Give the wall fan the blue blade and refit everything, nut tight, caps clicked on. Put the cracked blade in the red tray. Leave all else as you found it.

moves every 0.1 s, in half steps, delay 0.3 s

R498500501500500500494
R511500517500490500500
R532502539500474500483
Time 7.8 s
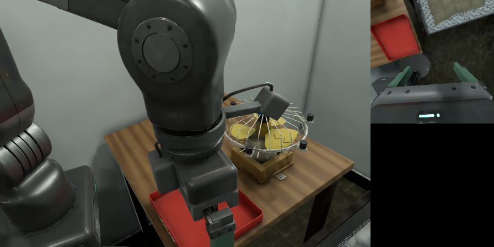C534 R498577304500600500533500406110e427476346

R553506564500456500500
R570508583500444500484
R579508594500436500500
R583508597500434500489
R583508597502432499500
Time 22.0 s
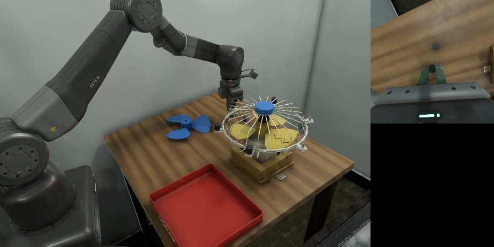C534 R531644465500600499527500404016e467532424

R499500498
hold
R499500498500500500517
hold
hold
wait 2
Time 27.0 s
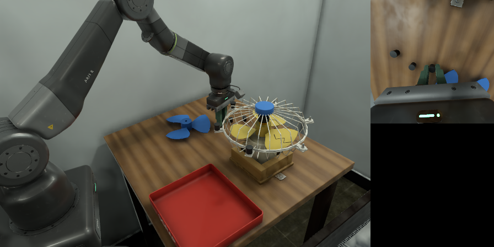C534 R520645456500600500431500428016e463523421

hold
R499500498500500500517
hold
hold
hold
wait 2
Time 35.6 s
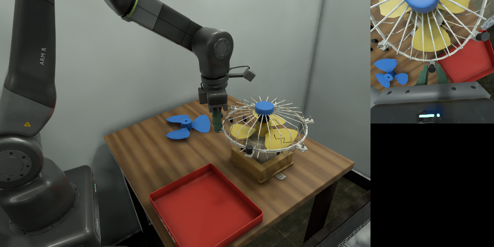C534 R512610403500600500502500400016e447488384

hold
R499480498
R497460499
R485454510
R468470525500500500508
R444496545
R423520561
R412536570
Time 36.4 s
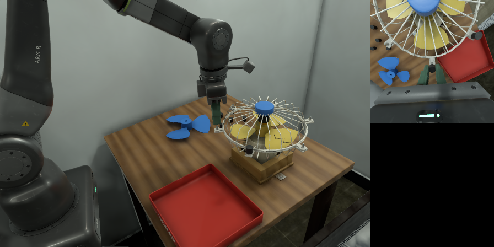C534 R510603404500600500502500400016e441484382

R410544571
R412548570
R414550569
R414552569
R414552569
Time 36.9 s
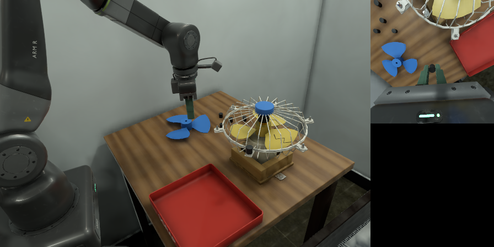C534 R489610422500600499502499400016e433484392

R414554569
R415556568
R419560566
R424566560
R442570547
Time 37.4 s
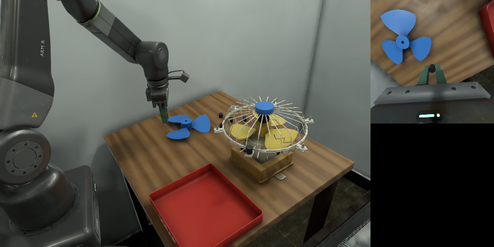C534 R463627443500600499502499400016e426490409

R461568532
R481552515
R494532502
R501514497
hold
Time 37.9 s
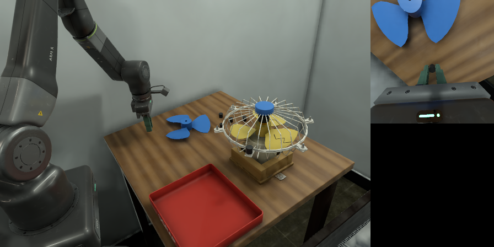C534 R449644455500600499502499400016e422502426

hold
R499500498500500500517
hold
hold
hold
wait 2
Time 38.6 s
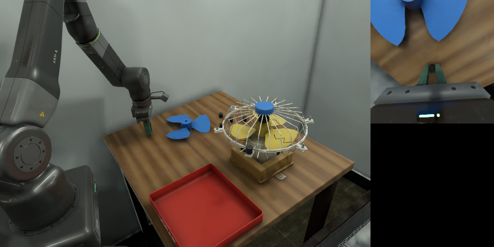C534 R449646455500600500502500400016e423503428

hold
hold
R501468497
R506438494500498500500
R519414478502492499500
R536404463500486500500
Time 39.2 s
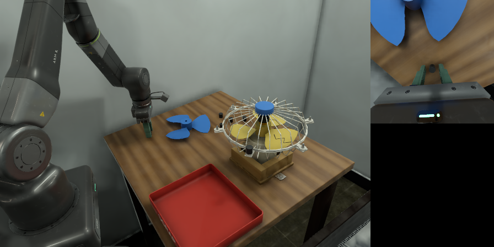C534 R449644455500600500502500400033e422501426

R553410445500480500500
R566426432500476500500
R575442424500472500500
R579452419500470500500
R582460417499470498500
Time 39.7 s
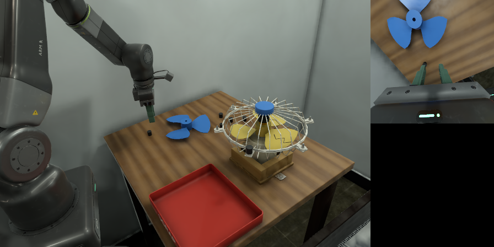C534 R461621443500600500517500401033e423487405

R584464416499468498500
R585466415497468499500
R584468413497468499500
R584468413500468500500
R585468415500468500500
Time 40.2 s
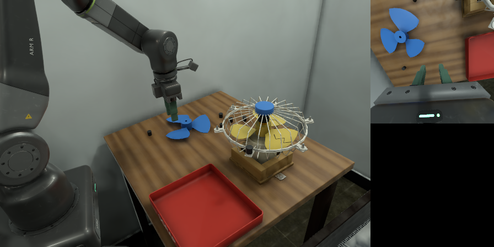C534 R485609419500600500547500412033e430482389

R585468415499468498500
R584470416499468498500
R584472416499468498500
R585478415499468498500
R585490415499468498500
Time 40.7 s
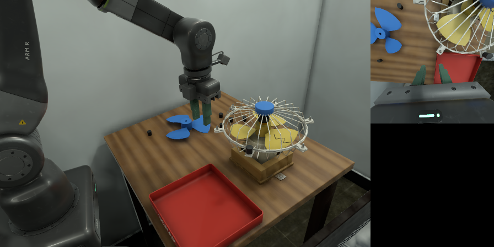C534 R506601398500600501569501428033e438482378

R580504418499470498500
R558532439497478499500
R534554464499486498500
R515550486
R502534496499498498467
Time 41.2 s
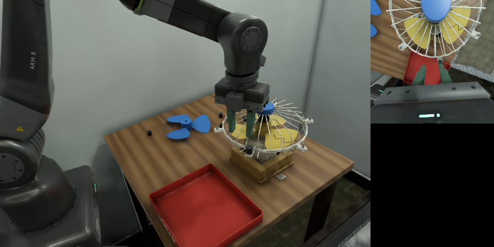C534 R528603375500600500587501450033e452488372

R497516499
hold
hold
hold
hold
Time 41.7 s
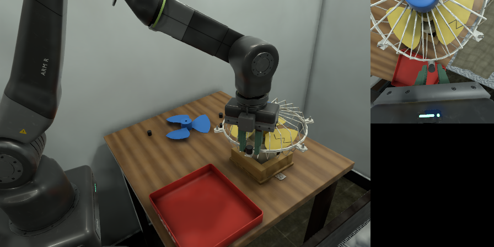C534 R529610374500600500588500452016e458491372

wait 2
R500478500
R500456500
R499432503
R499426513500500500508
R502420544
R503424576
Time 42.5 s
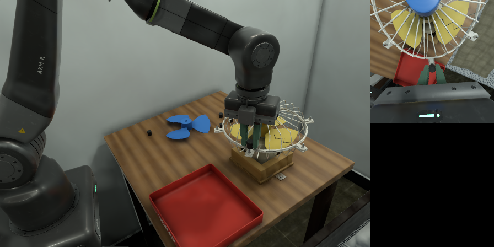C534 R529602374500600500588500452016e454489371

R504454602
R506486617
R508512623
R506524622
R505532620
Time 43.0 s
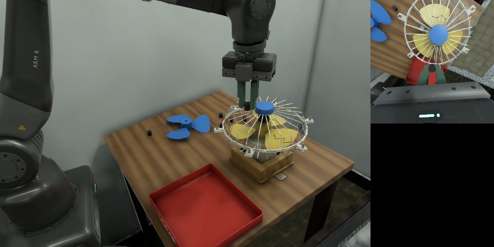C534 R531587396500600499588500452016e449488379

R506534617
R506536617
R507538619
R507540619
R507542614
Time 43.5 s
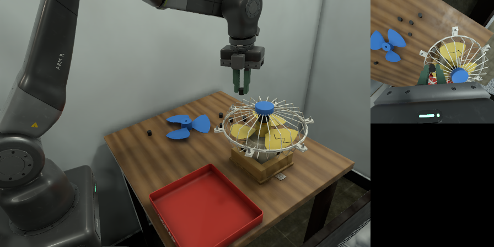C534 R533597433500600499588500452016e456498396

R506550610
R507560604
R505574594
R505588582
R505602563
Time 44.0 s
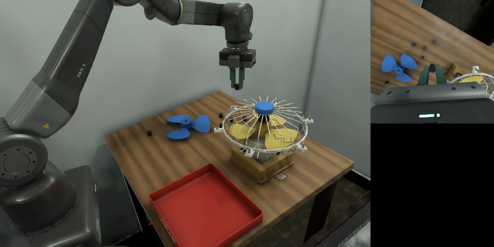C534 R535609461500600499588500452016e462516415

R503608546
R502602525
R501590509
R500562500
R499534498
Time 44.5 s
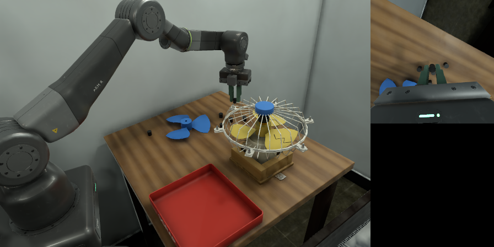C534 R537639477500600499588500452016e468539429

R498512497
hold
hold
R499500498500500500517
hold
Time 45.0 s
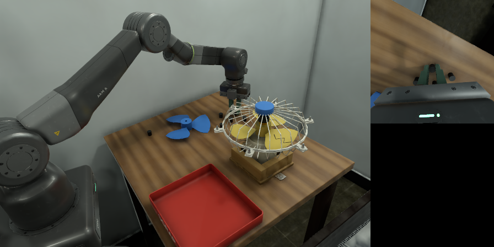C534 R537646477500600500588500452016e469545430

hold
hold
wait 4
R498468497
R500436496500502500500
R501406487500508500500
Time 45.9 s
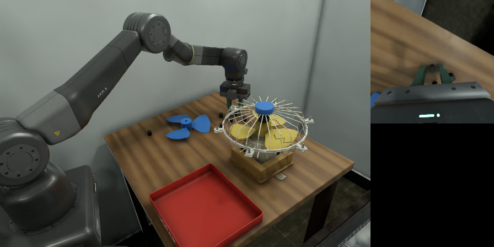C534 R537647478500600500588500452033e469545430

R503392475500514500504
R504386457500522500500
R505392440500532500509
R507406422500542500500
R508418409500550500506
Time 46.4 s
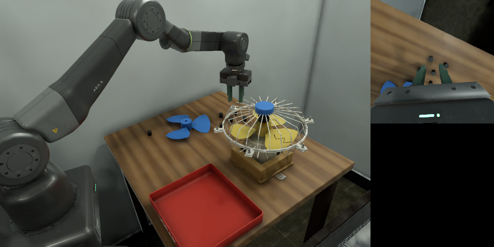C534 R537622472500600500582500443033e466529424

R511430398501558502500
R512440393501562502507
R512452388500564500500
R512458385498564501506
R511462384498566501500
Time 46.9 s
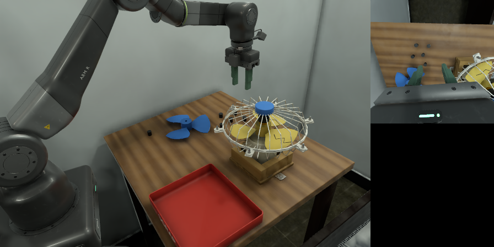C534 R540603451500600501551501414055e463510407

R511466384500566500506
R511472384500566500500
R512482388498562501500
R509506414498548501500
R504528447499530498500
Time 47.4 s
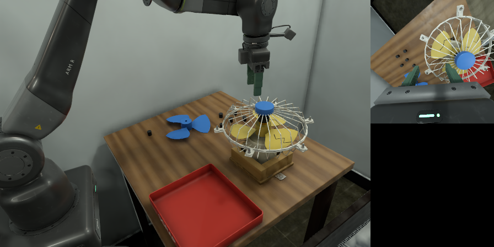C534 R543592419500600501491501400067e461499390

R499534477499514498500
R498526494500504500460
R499514498500500500460
R499504498500500500460
R497500499500500500460
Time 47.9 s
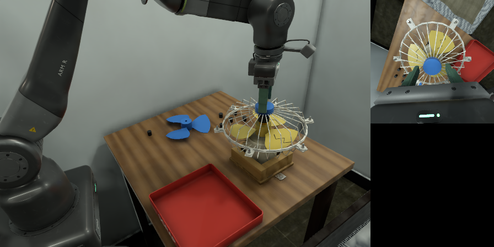C534 R545597403500600500459500409067e463499385

R498498501500500500490
R498498501500500500490
R497498499500500500490
hold
hold
hold
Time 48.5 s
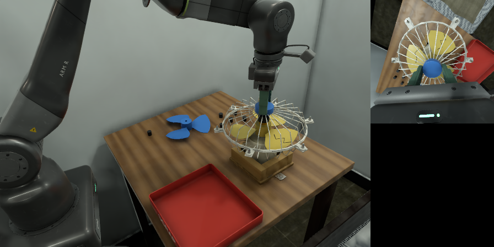C534 R545598403500600500459500409048e463499385

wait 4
R498498501
hold
hold
hold
R497478499
R494456499
R481440500500498500500
R462438503500494500500
R426450507500490500500
R395468510500486500500
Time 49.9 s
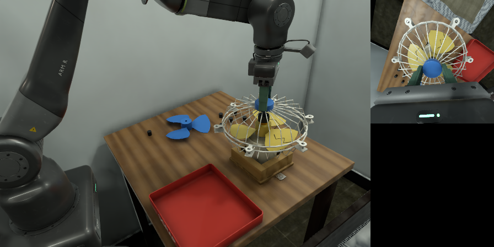C534 R544592403500600500459500409048e460496384

R381486510500484500500
R379500511500482500500
R379508511500484500500
R379512511498484501500
R379514511499484503500
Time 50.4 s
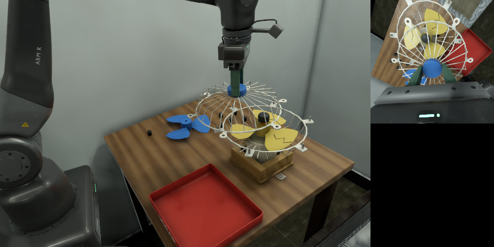C534 R517584406501600500472500404048e438483379

R381516510501484502500
R382520509501484502500
R382528509500484500500
R389544509500484500500
R399560510501486502500
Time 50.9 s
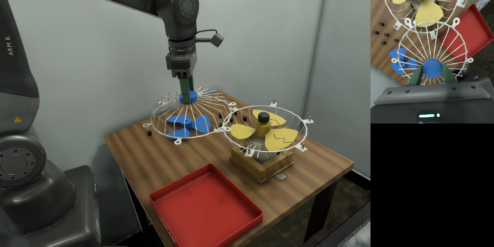C534 R484588409500600500487500401048e418475373

R414578510501488502500
R428592506501490502500
R448604505501494502500
R466610503500496500500
R481602500
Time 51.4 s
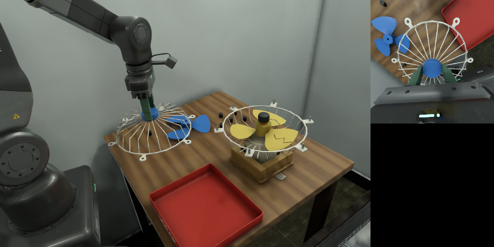C534 R458607412500600500500500400048e413475377

R490584499
R497556499
R499532498
R501512497
hold
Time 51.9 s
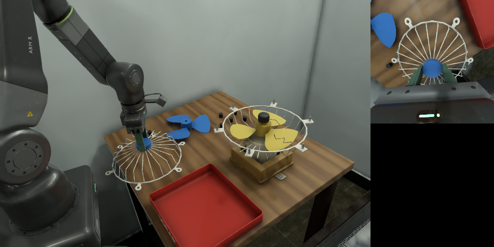C534 R453632413500600500502500400048e426486400

hold
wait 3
R502500499
hold
hold
hold
